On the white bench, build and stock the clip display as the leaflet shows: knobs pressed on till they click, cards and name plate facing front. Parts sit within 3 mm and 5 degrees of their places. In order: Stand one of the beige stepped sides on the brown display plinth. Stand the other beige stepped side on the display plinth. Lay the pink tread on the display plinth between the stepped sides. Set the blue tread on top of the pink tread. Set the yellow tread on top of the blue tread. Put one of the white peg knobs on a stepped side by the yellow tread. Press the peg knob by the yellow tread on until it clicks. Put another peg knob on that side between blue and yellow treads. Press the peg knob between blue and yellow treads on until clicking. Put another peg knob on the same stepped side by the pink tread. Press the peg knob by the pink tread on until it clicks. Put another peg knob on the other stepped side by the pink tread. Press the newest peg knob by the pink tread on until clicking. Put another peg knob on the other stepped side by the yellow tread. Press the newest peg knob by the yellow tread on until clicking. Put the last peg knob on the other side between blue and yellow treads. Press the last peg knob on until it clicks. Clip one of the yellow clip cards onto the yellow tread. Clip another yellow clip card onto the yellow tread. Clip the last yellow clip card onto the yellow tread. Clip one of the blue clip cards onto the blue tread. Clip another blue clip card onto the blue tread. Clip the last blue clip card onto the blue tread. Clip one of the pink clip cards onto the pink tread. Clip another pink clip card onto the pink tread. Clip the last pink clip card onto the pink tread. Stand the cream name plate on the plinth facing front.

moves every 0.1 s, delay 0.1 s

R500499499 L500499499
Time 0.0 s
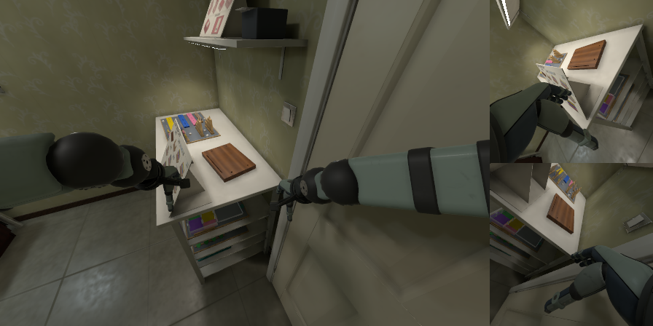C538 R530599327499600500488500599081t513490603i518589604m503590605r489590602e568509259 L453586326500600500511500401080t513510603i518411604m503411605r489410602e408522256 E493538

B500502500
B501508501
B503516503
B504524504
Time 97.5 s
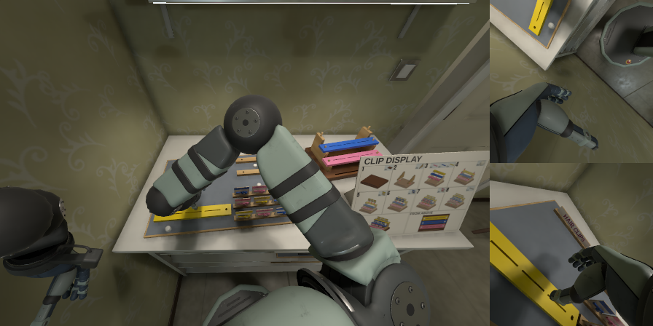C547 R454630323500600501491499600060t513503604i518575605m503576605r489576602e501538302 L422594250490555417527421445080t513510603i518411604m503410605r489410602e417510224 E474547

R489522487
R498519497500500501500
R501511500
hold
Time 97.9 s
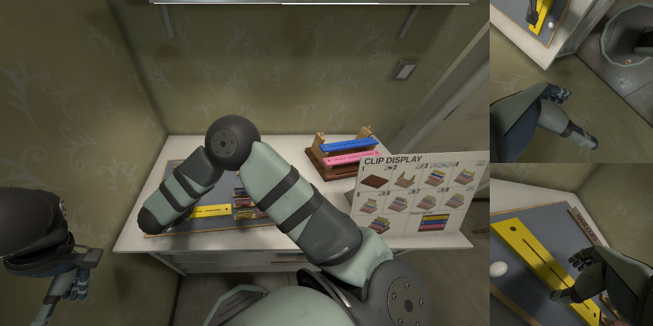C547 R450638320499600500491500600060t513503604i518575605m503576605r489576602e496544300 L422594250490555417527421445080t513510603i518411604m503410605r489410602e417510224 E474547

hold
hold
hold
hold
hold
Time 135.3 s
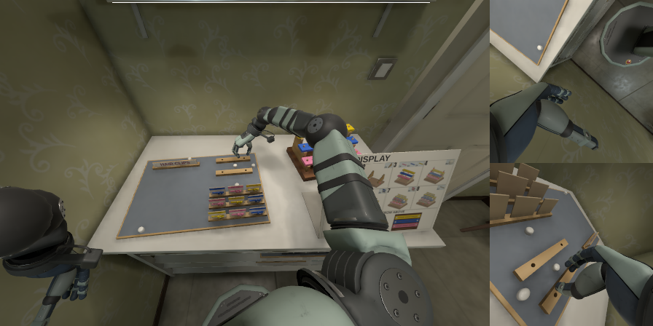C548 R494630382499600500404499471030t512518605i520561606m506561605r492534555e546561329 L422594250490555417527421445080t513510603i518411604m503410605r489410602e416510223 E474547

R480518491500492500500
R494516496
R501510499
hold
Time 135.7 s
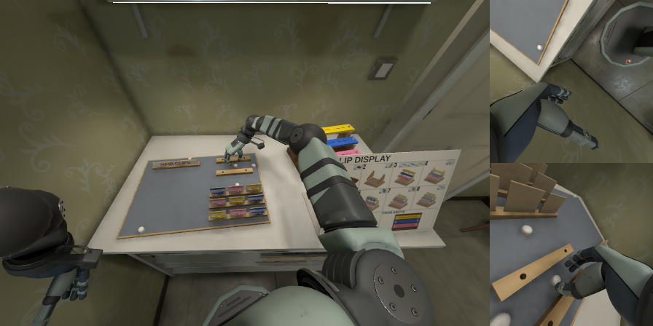C548 R488637380499600500407499464030t512518605i520561606m506561605r492534555e541567329 L422594250490555417527421445080t513510603i518411604m503410605r489410602e417510223 E474547

hold
R500499498
hold
hold
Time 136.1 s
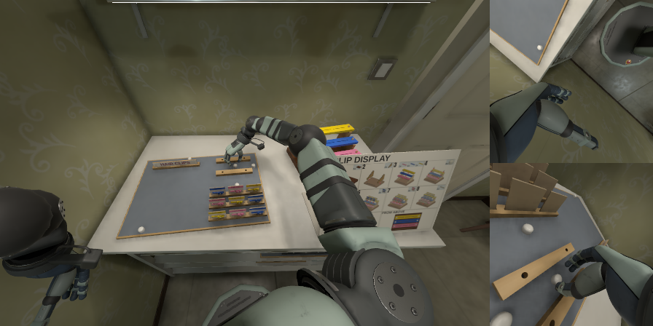C548 R488637380499600500407499464030t512518605i520561606m506561605r492534555e540567329 L422594250490555417527421445080t513510603i518411604m503410605r489410602e416510223 E474547

hold
hold
hold
R501499499
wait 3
R502505498
R503511499
R502513499
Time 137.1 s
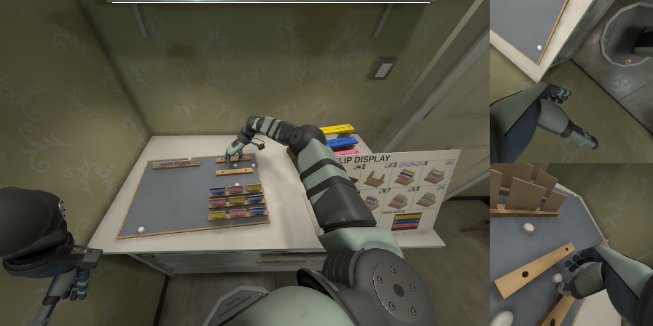C547 R489639380499600500407499464030t512518605i520561606m506561605r492534555e540569330 L422594250490555417527421445080t513510603i518411604m503410605r489410602e417510223 E474547

R500510499
R500505498
hold
hold
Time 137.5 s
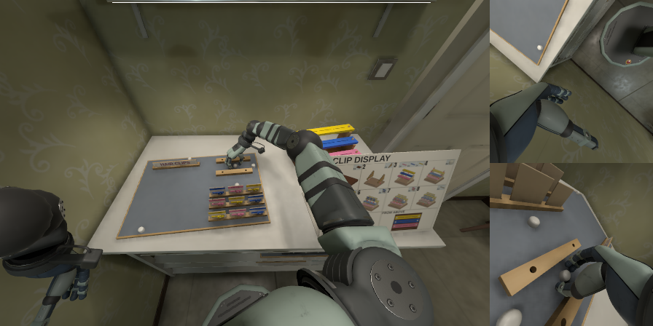C548 R489643380499600500407499464030t512518605i520561606m506561605r492534555e540571329 L422594250490555417527421445080t513510603i518411604m503410605r489410602e417510223 E474547

hold
hold
Rt500505500i500495500m500496500
Rt500507500i500494500m500495500
Ri500494500m500494500
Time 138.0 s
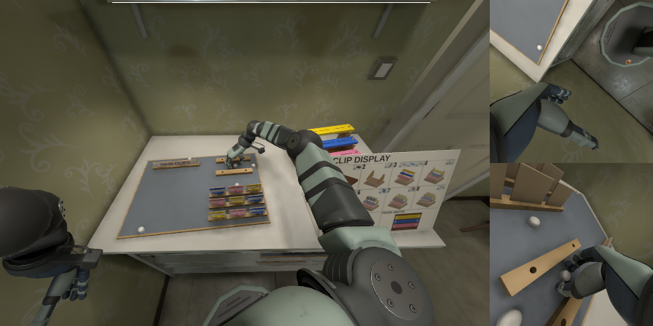C548 R489643380499600500407499464027t512520605i520559606m506559605r492534555e540571329 L422594250490555417527421445080t513510603i518411604m503410605r489410602e416510223 E474547

Rt500506500i500494500m500494500
Rt500505500i500494500m500494500
Rt500505500i500493500m500494500
Rt500500499i500493499m500499499
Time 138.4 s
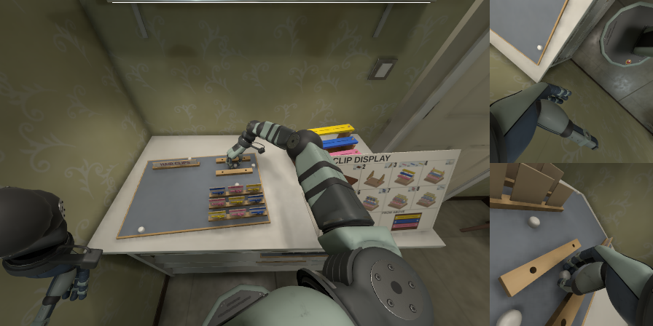C548 R489643380499600500407499464014t513526605i520552606m506553606r492534555e540571330 L422594250490555417527421445080t513510603i518411604m503410605r489410602e416510223 E474547

Rt500504499i500498499m499497499
Rt501510497i499498499m499496498r500500499
Rr500500497
hold
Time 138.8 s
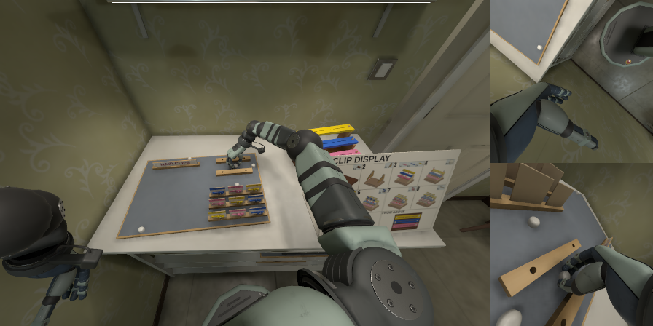C548 R489643380499600500407499464013t513526605i520550606m505552606r492534555e540571330 L422594250490555417527421445080t513510603i518411604m503410605r489410602e416510223 E474547

Rt500508498i500497499
Rr500500498
Rr500500498
hold
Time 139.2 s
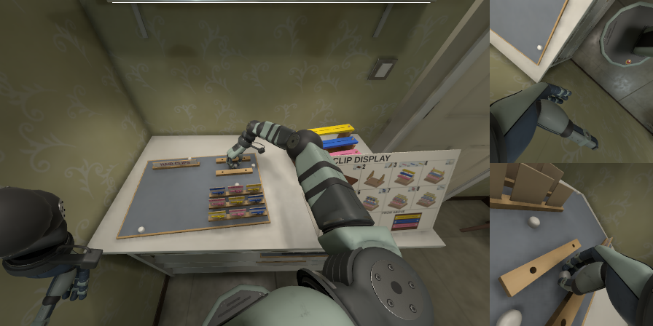C548 R489643380499600500407499464012t513526605i520550606m505552606r492534552e540571330 L422594250490555417527421445080t513510603i518411604m503410605r489410602e416510223 E474547

hold
R500494498i499497499r500501499
R501485499
R508478500500501500500
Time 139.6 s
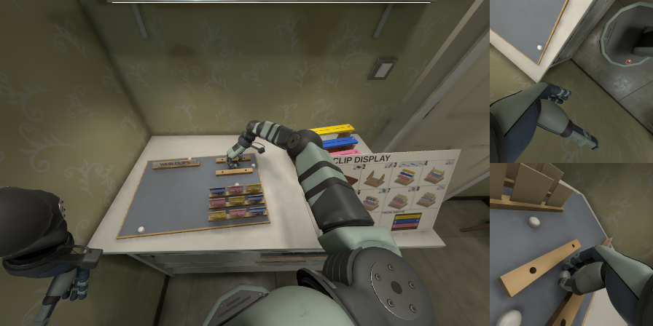C548 R489641380499600500407499464012t513526605i520550606m505552606r492534550e540569329 L422594250490555417527421445080t513510603i518411604m503410605r489410602e416510223 E474547

R521477500500503500500
R533478501500505500500
R543480503500506500500
R547482504500507500500
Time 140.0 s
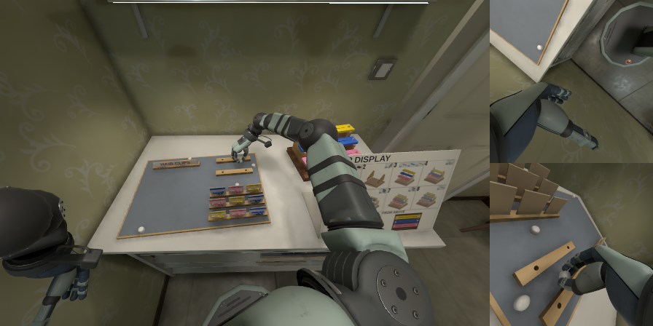C548 R500632381499600500405499469012t512526605i520550606m505552606r492535550e552559328 L422594250490555417527421445080t513510603i518411604m503410605r489410602e417510223 E474547

R548483504499507500500
R547483503499507500500
R547483503500507500500
R547482503500507500500
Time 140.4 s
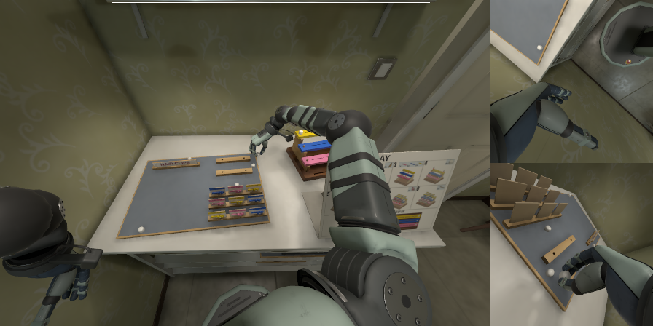C548 R521625384499600500402498480012t512526605i520550606m505552606r492535550e564553324 L422594250490555417527421445080t513510603i518411604m503410605r489410602e416510223 E474547

R547482503500507500500
R547482504500507499500
R548482504500507499500
R546483503500507500500
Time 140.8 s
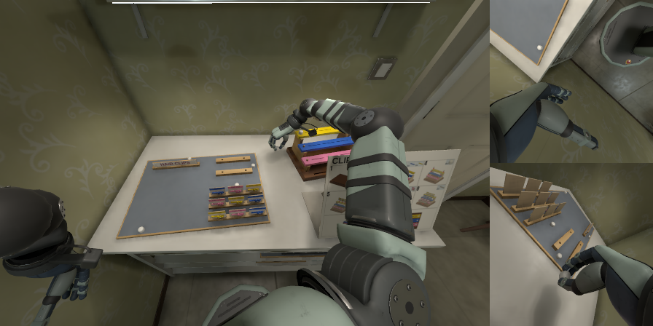C547 R542617386499600500400499491012t512526605i520550606m505552606r492535550e574551320 L421594250490555417527421445080t513510603i518411604m503410605r489410602e416510223 E474547

R546482503500507500500
R545484503500507499500
R541488503500506499500
R529496501500505500500
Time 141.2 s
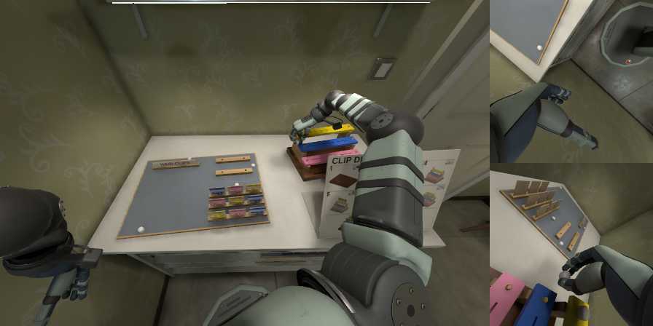C547 R562611388499600500400499501012t512526605i520550606m505552606r492535550e580553318 L421594250490555417527421445080t513510603i518411604m503410605r489410602e416510223 E474547

R512507499
R502510499
R498506498
hold
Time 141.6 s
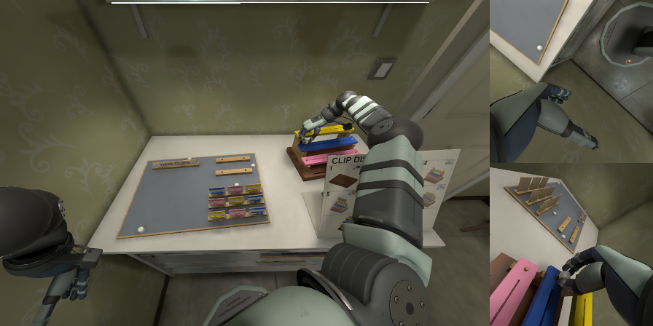C548 R568613388498600499400498505012t512526605i520550606m505552606r492535550e581556318 L421594250490555417527421445080t513510603i518411604m503410605r489410602e416510223 E474547

R499498498
hold
hold
hold
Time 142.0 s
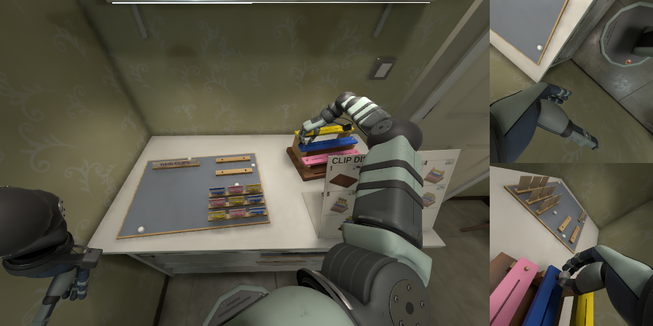C548 R568613388499600500400499505012t512526605i520550606m505552606r492535550e581556318 L421594250490555417527421445080t513510603i518411604m503410605r489410602e416510223 E474547

hold
hold
R498499497
hold
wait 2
